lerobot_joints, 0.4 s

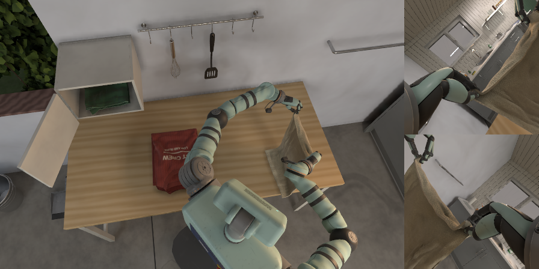R joints 65 20 -68 96 38 -112 123, 533 23 1167, 47 -4 -88, 88 -8 47, 0, tips 13 35 103, 19 45 105, 7 44 104. L joints 58 46 -45 50 138 -53 -52, 659 247 1167, 31 -35 -88, -58 67 -47, 0, tips 14 -37 103, 20 -45 106, 4 -43 105. Torso joints 453. Base. Camera -166 -37 2335, 29 36 -89, 78 -63 0
{"right_j1.pos": 65.1, "right_j2.pos": 19.7, "right_j3.pos": -68.3, "right_j4.pos": 96.2, "right_j5.pos": 38.3, "right_j6.pos": -111.6, "right_j7.pos": 122.6, "right_grip.pos": 0, "right_thumb_x.pos": 12.8, "right_thumb_y.pos": 35.0, "right_thumb_z.pos": 103.2, "right_index_x.pos": 19.1, "right_index_y.pos": 45.0, "right_index_z.pos": 105.1, "right_middle_x.pos": 6.9, "right_middle_y.pos": 44.2, "right_middle_z.pos": 104.5, "left_j1.pos": 57.9, "left_j2.pos": 46.4, "left_j3.pos": -45.0, "left_j4.pos": 49.7, "left_j5.pos": 138.0, "left_j6.pos": -52.8, "left_j7.pos": -51.8, "left_grip.pos": 0, "left_thumb_x.pos": 13.9, "left_thumb_y.pos": -37.2, "left_thumb_z.pos": 103.5, "left_index_x.pos": 19.8, "left_index_y.pos": -44.6, "left_index_z.pos": 105.8, "left_middle_x.pos": 3.5, "left_middle_y.pos": -43.4, "left_middle_z.pos": 104.7, "t1.pos": 452.8, "forward.pos": 0.0, "left.pos": 0.0, "turn_left.pos": 0.0}

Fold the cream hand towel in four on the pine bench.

{"right_j1.pos": 65.1, "right_j2.pos": 19.6, "right_j3.pos": -68.3, "right_j4.pos": 96.3, "right_j5.pos": 38.3, "right_j6.pos": -111.8, "right_j7.pos": 122.7, "right_grip.pos": 0, "right_thumb_x.pos": 17.8, "right_thumb_y.pos": 66.2, "right_thumb_z.pos": 84.3, "right_index_x.pos": 15.4, "right_index_y.pos": 22.3, "right_index_z.pos": 92.1, "right_middle_x.pos": 4.4, "right_middle_y.pos": 33.9, "right_middle_z.pos": 98.4, "left_j1.pos": 57.8, "left_j2.pos": 46.5, "left_j3.pos": -45.0, "left_j4.pos": 49.9, "left_j5.pos": 138.0, "left_j6.pos": -52.7, "left_j7.pos": -51.8, "left_grip.pos": 0, "left_thumb_x.pos": 14.1, "left_thumb_y.pos": -51.5, "left_thumb_z.pos": 97.2, "left_index_x.pos": 16.3, "left_index_y.pos": -31.6, "left_index_z.pos": 100.8, "left_middle_x.pos": 3.7, "left_middle_y.pos": -38.5, "left_middle_z.pos": 101.4, "t1.pos": 452.8, "forward.pos": 0.2, "left.pos": -0.1, "turn_left.pos": 0.0}
